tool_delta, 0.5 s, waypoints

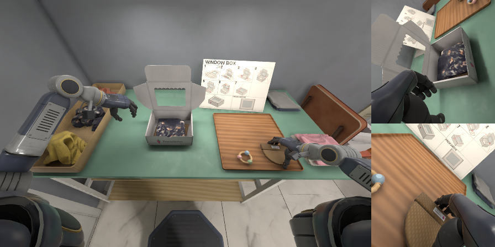R 451 569 301, 0 100 2, -10 -2 99, 96, tips 16 -18 121, 21 109 122, 4 105 124, -13 98 121, -28 98 106. L -272 420 411, -9 98 16, -87 0 -49, 43, tips 15 -18 125, 21 -76 126, 4 -76 126, -12 -76 122, -27 -78 110. Base. Head 0 49. Camera 586, 0 75 66, 100 0 0

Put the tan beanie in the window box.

R500494499502500504495t500512504i500498501m500495501r500502500l500502499 L501499499500501501499t500500500r500500500l500500500 B500501500
